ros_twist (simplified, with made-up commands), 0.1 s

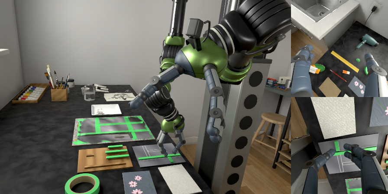R 199 108 52, 0 0 -100, 100 -6 0, 21, tips 0 -20 146, 12 19 147, -12 19 147. L 376 480 367, 58 40 -71, 57 -82 0, 126, tips 0 75 145, 12 -74 147, -12 -74 147. Base. Camera 501 760 486, -26 -92 -29, -96 26 6

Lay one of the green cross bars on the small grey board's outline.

right_twist: {linear: {x: 0.155, y: -0.043, z: 0.010}, angular: {x: 0.01, y: 0.00, z: -1.26}}
right_gripper: {position: 0.021}
right_thumb: {thumb_x: 0.000, thumb_y: 0.000, thumb_z: 0.000}
right_index: {index_x: 0.000, index_y: 0.000, index_z: 0.000}
right_middle: {middle_x: 0.000, middle_y: 0.000, middle_z: 0.000}
left_twist: {linear: {x: 0.000, y: 0.000, z: 0.000}, angular: {x: 0.00, y: 0.00, z: 0.00}}
left_gripper: {position: 0.126}
left_thumb: {thumb_x: 0.000, thumb_y: 0.000, thumb_z: 0.000}
left_index: {index_x: 0.000, index_y: 0.000, index_z: 0.000}
left_middle: {middle_x: 0.000, middle_y: 0.000, middle_z: 0.000}
cmd_vel: {linear: {x: 0.000, y: 0.000}, angular: {z: 0.00}}
